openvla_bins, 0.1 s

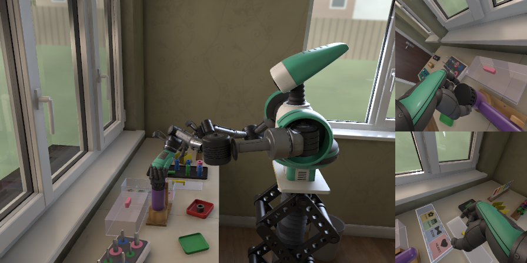R -108 117 1559, -47 88 1, -53 -29 79, 36, tips 15 11 124, 15 82 125, 6 43 74, -10 40 66, -21 39 59. L -165 213 1305, -4 95 31, 53 -25 81, 33, tips 16 -14 125, 14 -79 125, 7 -45 63, -10 -42 56, -22 -42 51. Base. Camera 1563, 4 -95 -32

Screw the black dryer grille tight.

128 128 128 128 128 128 97 128 128 128 128 128 128 128 128 128 128 128 128 128 128 128 127 128 128 126 165 140 49 127 127 128 128 129 128 128 128 128 128 128 128 128 128 128 128 128 128
